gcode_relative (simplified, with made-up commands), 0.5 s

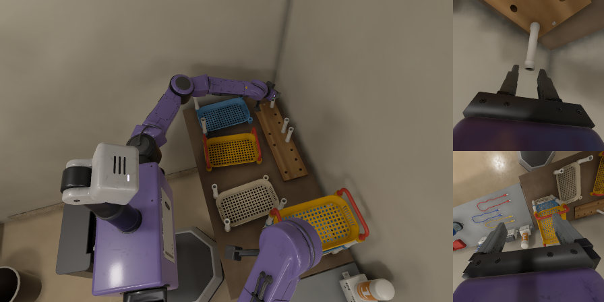R 389 -167 1399, 0 0 -100, 0 100 0, 94. L 638 639 977, 57 44 -70, -61 79 0, 40. Base. Camera 292 -225 2051, 5 47 -88, 99 -15 -2

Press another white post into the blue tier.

T2 G91 G1 X11.6 Y9.1 Z-74.5 A-0.1 B0.1 C-0.5 S39.9
